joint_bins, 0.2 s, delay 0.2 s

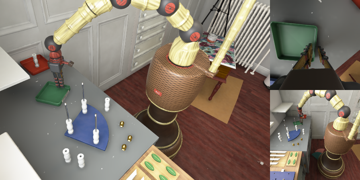R joints 38 52 23 59 0 46 11, 608 -453 794, 0 0 -100, -76 -65 0, 22. Torso joints 249. Base. Camera 994 368 1628, -59 -41 -70, -67 73 14

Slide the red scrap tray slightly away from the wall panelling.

130 123 126 129 128 131 116 42 128 128 128 128
